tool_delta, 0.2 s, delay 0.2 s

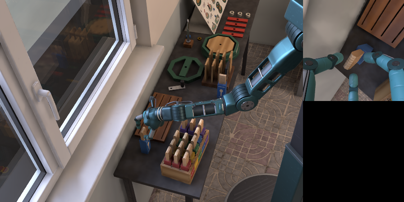R -151 1366 1090, -43 89 16, 83 46 -32, 45, tips 0 -31 153, 27 15 153, -27 16 152. Base. Camera 1527, -7 73 68, 100 9 0

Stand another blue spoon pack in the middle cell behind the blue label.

R500504516500500500499t500500500i499500500m500500500 B500500500
